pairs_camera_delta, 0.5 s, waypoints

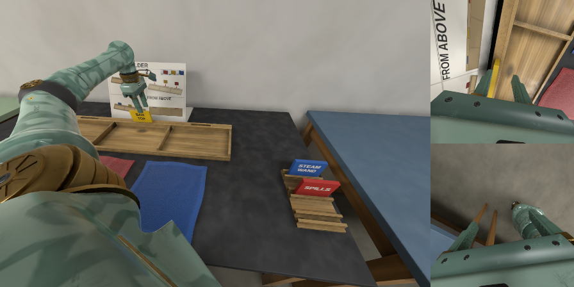R 465 415 -38, -1 74 68, -69 49 -54, 110. L -336 -168 665, 1 72 69, -10 69 -72, 42. Base. Head 45 43. Camera 457, 0 -73 -68

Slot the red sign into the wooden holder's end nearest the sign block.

R: position x=+0 y=+0 z=+0 | L: position x=+176 y=+68 z=-76 rotation rx=-0.5 ry=+0.1 rz=-0.1 | base forward=+0 left=+0 turn_left=+0.0 | head pan=-0.2 tilt=+0.0
